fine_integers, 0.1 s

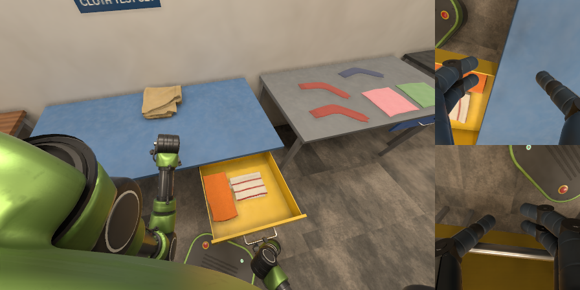R 231 -163 682, 14 9 -99, -74 68 -4, 29, tips 0 -23 145, 12 23 147, -12 23 147. L 418 369 932, 5 5 -100, 70 71 7, 69, tips 0 44 146, 12 -42 147, -12 -43 147. Base. Head 20 55. Camera 98 24 1633, 54 20 -82, 34 -94 0
23096,-16302,68182,-12017,27196,412,2914,0,-2322,14536,1151,2312,14665,-1152,2291,14670,41836,36921,93217,11760,28836,983,6905,0,4361,14555,1152,-4240,14674,-1151,-4268,14665,0,0,0,3490,9591

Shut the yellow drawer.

23781,-15757,68154,-12090,27183,389,3021,0,-2385,14561,1151,2256,14696,-1151,2299,14677,41874,36911,93203,11762,28840,981,6938,0,4305,14555,1152,-4231,14676,-1151,-4274,14666,0,-5,2,3487,9593
